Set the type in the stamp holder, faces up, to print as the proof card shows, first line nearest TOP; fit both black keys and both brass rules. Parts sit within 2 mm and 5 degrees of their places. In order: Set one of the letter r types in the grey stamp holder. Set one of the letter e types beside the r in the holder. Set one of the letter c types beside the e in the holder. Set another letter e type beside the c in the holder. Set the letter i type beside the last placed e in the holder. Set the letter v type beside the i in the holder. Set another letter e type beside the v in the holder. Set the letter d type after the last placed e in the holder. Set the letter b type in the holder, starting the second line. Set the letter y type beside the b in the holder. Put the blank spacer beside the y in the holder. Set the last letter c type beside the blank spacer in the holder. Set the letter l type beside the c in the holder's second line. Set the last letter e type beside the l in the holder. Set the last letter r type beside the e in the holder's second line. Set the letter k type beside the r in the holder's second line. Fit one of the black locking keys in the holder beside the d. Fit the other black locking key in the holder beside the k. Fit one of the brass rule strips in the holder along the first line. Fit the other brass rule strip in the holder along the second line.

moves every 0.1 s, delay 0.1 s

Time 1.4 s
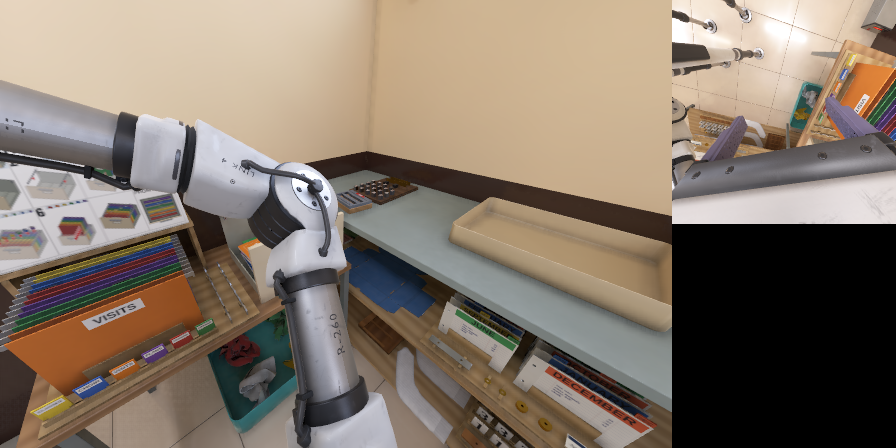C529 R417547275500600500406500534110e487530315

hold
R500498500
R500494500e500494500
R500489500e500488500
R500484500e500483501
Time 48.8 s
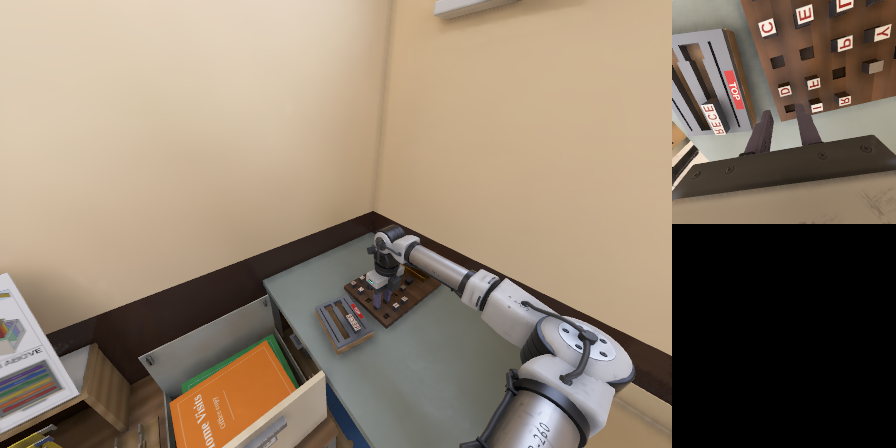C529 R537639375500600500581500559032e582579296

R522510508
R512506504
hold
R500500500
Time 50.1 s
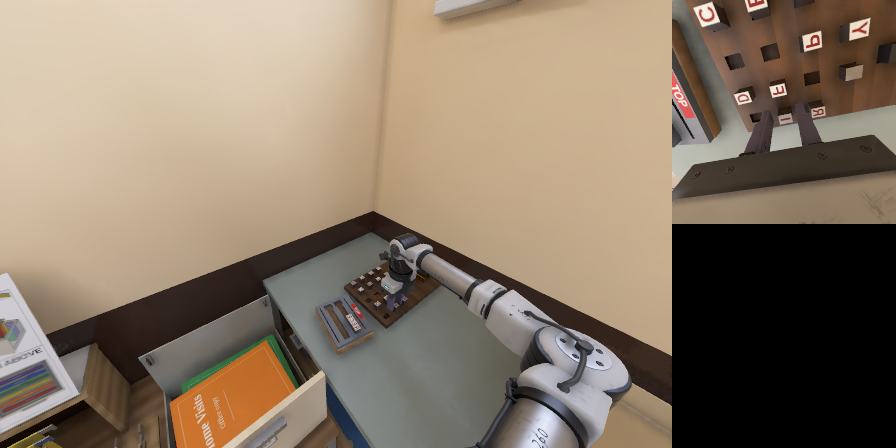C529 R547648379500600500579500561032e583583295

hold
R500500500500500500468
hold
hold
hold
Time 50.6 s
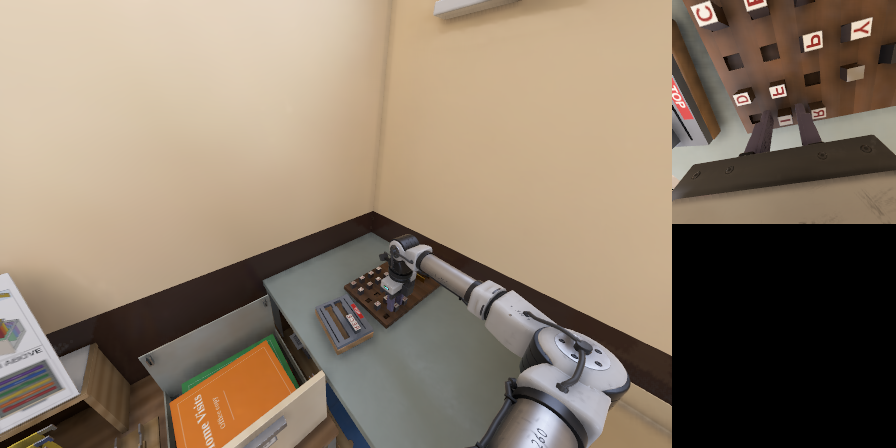C529 R547648379500600500579500561032e583583295

hold
hold
hold
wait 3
R500493500
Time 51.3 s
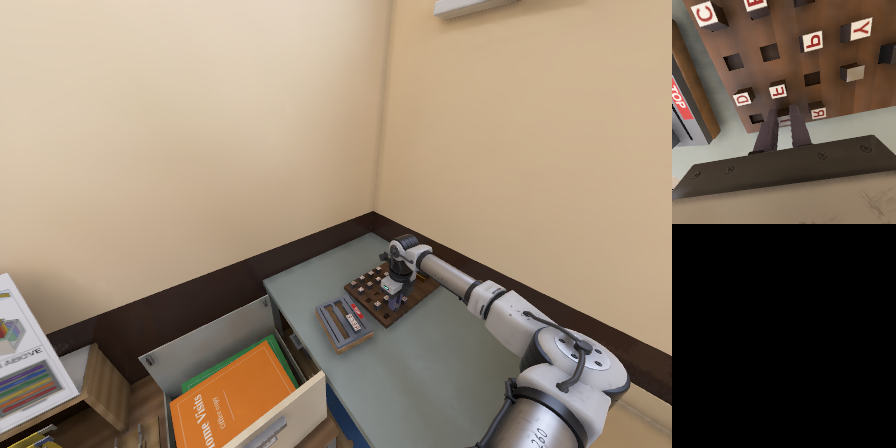C529 R547648379500600500579500561017e583583295

R500485500
R497474499e500492500
R490468497500501500500e499489501
R472474493500504500500e496487505
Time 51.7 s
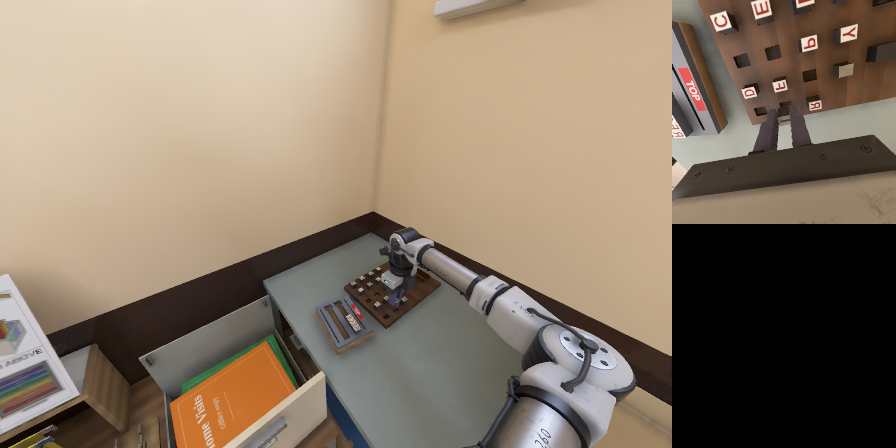C529 R546641378500600500579500561017e583582295

R456484489499507500500
R447493487499508500500
R445499486499509501500
R447502487499507501500
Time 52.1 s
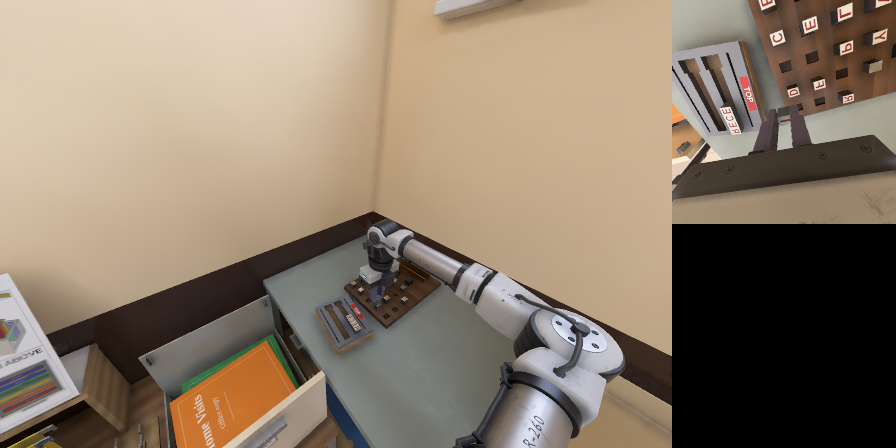C529 R525635373500600500586500552017e579576300

R453504488500505501500
R462505490500503500500
R473505493
R485503497
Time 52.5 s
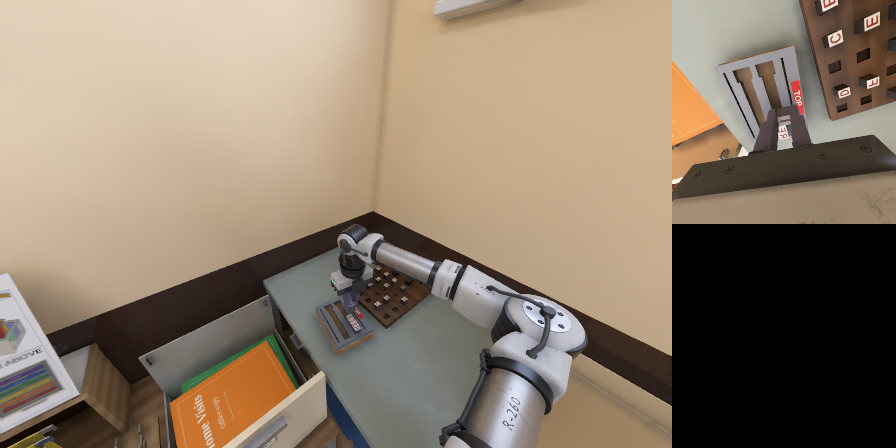C529 R508636368500600499588500547017e574576306

hold
hold
hold
R500501500
R500503500
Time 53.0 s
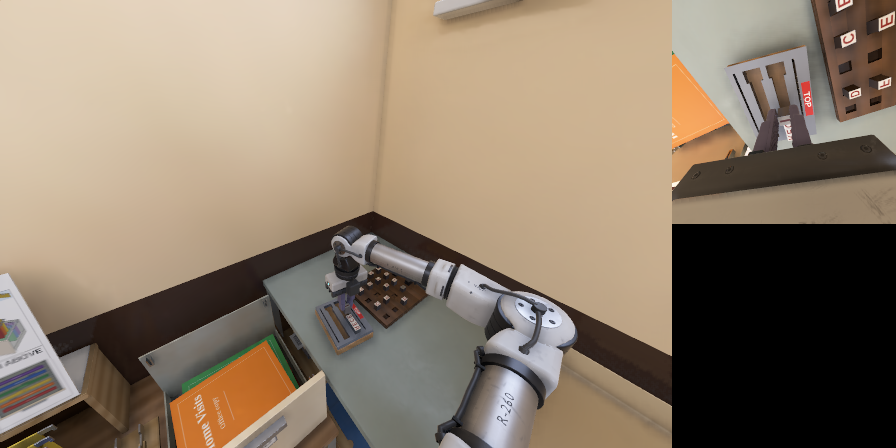C529 R507637368500600499588500547017e573577306

R500505500
R500506500
R500506500
R500506500
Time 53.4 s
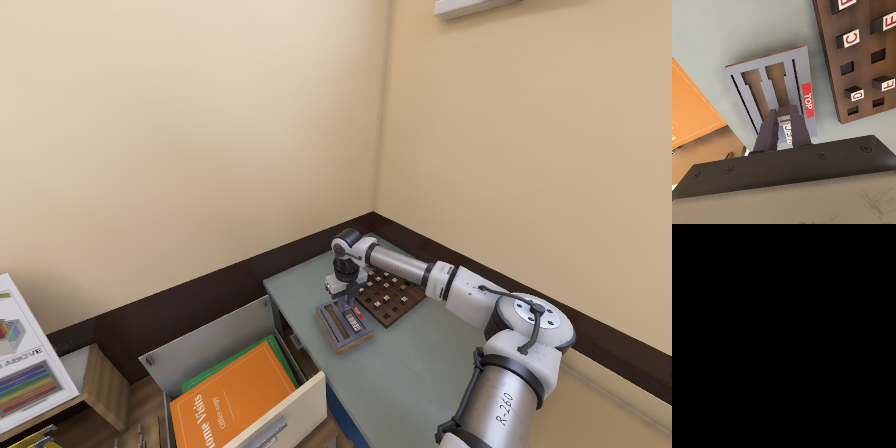C529 R507639368500600499588500547017e573578306

R500506500
R500506500
R500506500
R501506500
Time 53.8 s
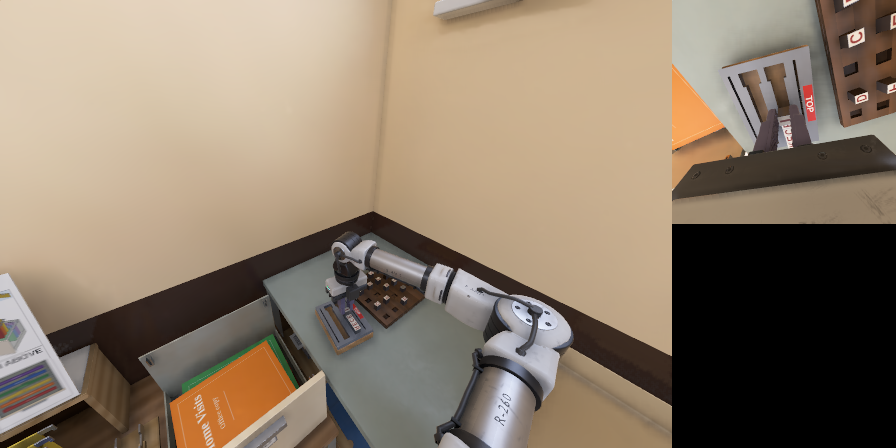C529 R507642368500600499588501547017e573579306

R501505499
R501505497
R501504498
R501504499
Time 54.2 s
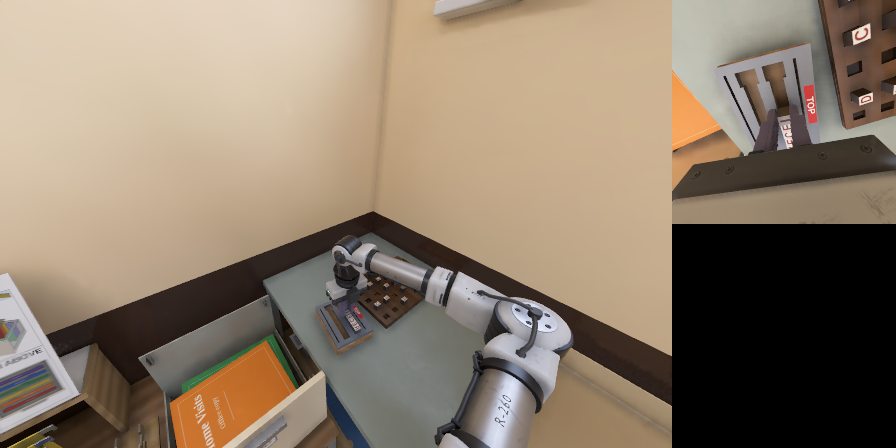C529 R507644367500600499588500547017e574580306

R501503499500500500510
R501502499500500500507
hold
hold
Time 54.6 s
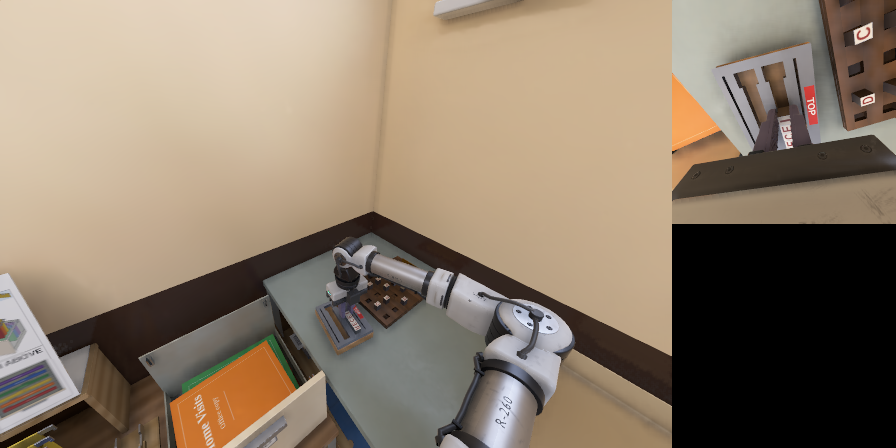C529 R507645367500600500588500547017e574580306

hold
R500500500
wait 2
R500493500
R501485501
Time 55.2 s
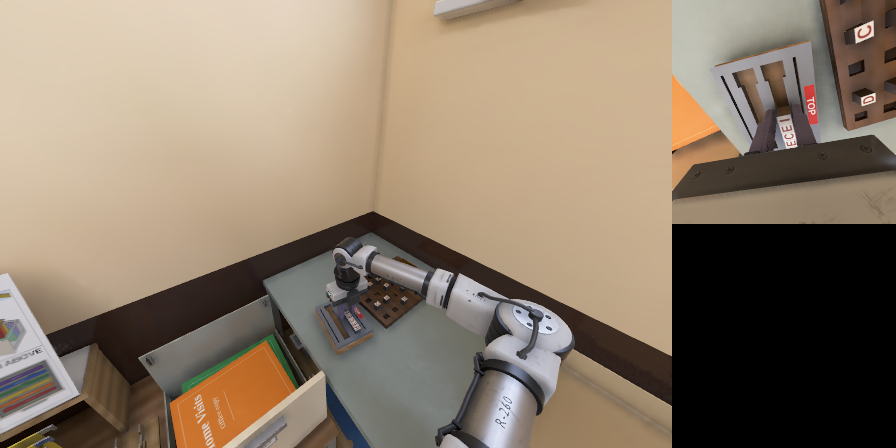C529 R508645367500600499588500547024e574581306

R505480507
R512480514500500500508
R521488526500499500500
R529497536500497500500
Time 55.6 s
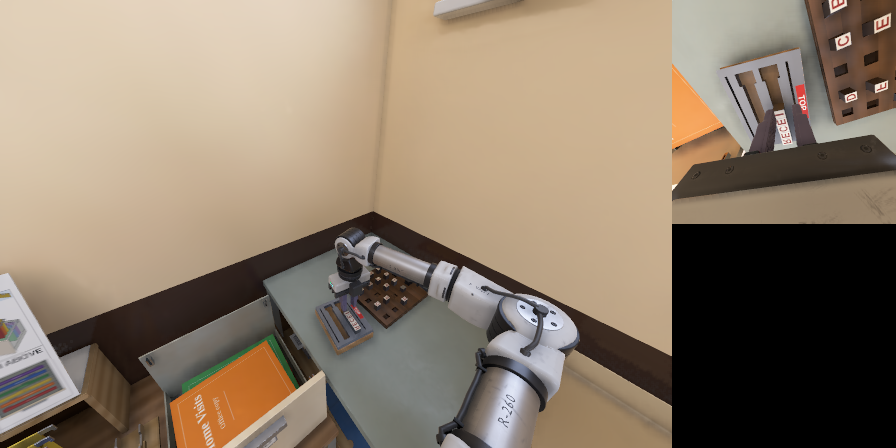C529 R511637371500600499588501547024e573577306

R533502540500496500500
R534503541500495500500
R534504541501494499500
R534504541501493499500
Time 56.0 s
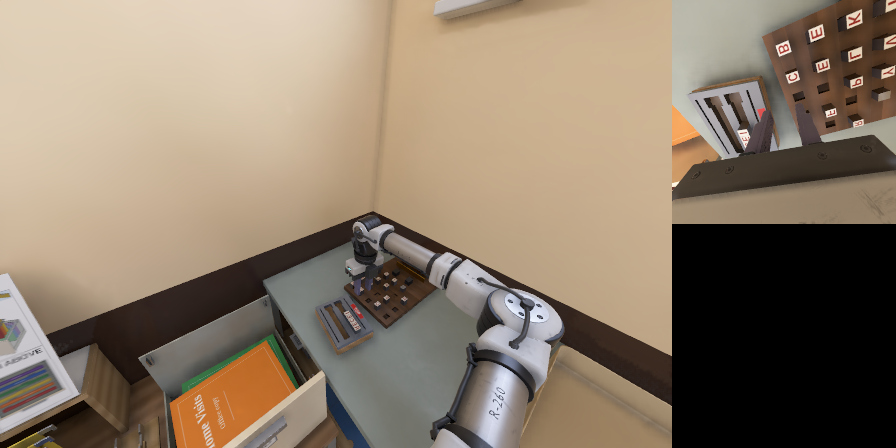C529 R524637388499600499585501553032e569578311

R533504541501493499500
R533505540501494500500
R530507537
R527509533501498499500
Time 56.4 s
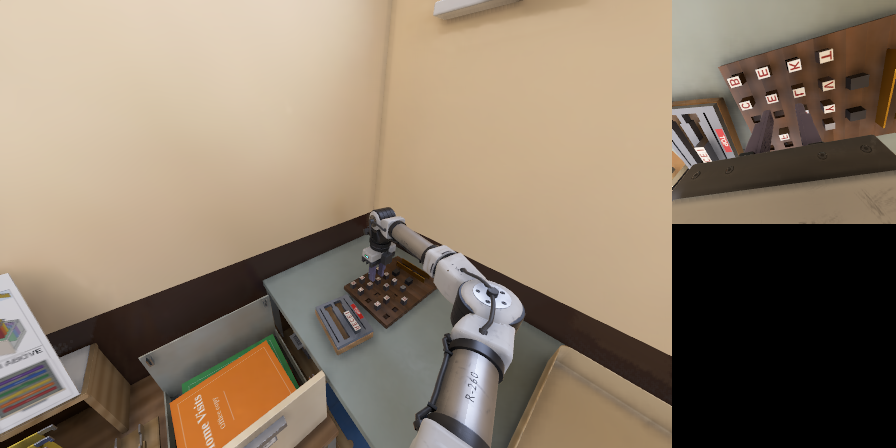C529 R538639406499600500580501560032e559580319

R521510526
R515509519
R508506510
hold
